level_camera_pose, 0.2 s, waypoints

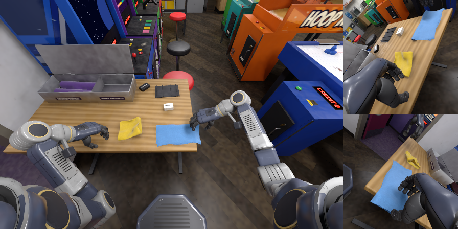R 146 584 362, -13 99 0, -99 -13 -4, 50, tips 15 14 125, 22 79 125, 4 79 125, -13 79 122, -27 82 109. L -316 535 264, 0 100 0, -57 0 -82, 35, tips 15 -22 124, 21 -72 125, 4 -72 125, -13 -72 121, -27 -74 109. Base. Head 0 52. Camera 647, 0 79 61, 100 0 0
R537646341487599500401487496050t500500500i500500500m500500500r500500500l500500500 L421634316500600500443500418035t500500500i500500500m500500500r500500500l500500500 B500500500 E500500

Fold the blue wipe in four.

R537646331487599500401487496050r500499500 L421634316501600500444500417036 B537500500
